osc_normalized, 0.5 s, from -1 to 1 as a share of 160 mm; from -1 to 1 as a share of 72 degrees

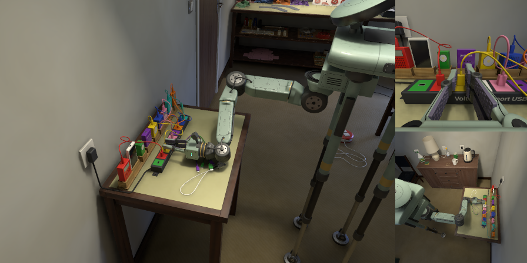R 760 407 61, 98 19 -3, 19 -98 -1, 16. Base. Camera 200 1275 872, 35 -73 -58, -90 -43 0

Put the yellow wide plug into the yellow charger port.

[-0.007, -0.002, 0.083, 0.000, 0.000, 0.000, 1.00, 0.000, 0.000, 0.000]
